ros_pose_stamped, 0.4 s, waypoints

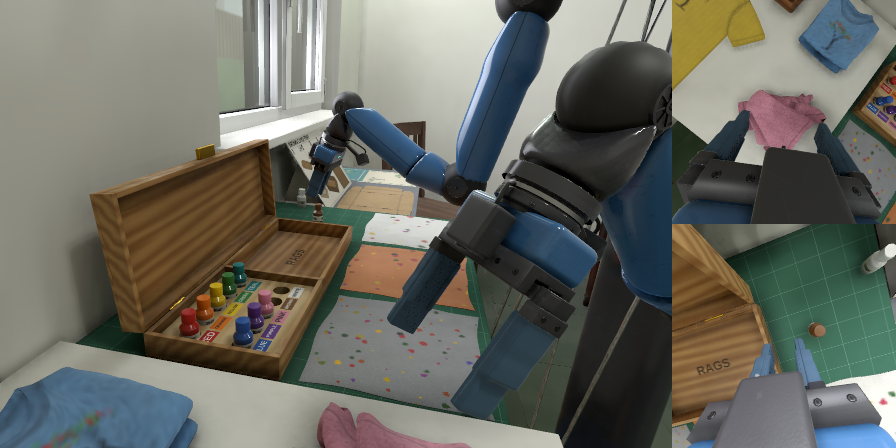R 381 -526 113, 27 -20 -94, -61 -79 0, 31. L 501 261 195, 52 0 -85, -1 -100 0, 94. Base. Camera 670 500 391, -30 -90 -33, -95 31 4
right_pose: {position: {x: 0.3808, y: -0.5262, z: 0.1129}, orientation: {x: 0.932, y: -0.319, z: 0.163, w: 0.054}}
right_gripper: {position: 0.0310}
left_pose: {position: {x: 0.5010, y: 0.2606, z: 0.1953}, orientation: {x: 0.962, y: -0.004, z: 0.272, w: 0.001}}
left_gripper: {position: 0.0940}
base: {forward: 0.0000, left: 0.0000, turn_left: 0.000}

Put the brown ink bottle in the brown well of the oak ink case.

right_pose: {position: {x: 0.3547, y: -0.5840, z: 0.0814}, orientation: {x: 0.925, y: -0.340, z: 0.162, w: 0.058}}
base: {forward: -0.0001, left: 0.0000, turn_left: 0.001}
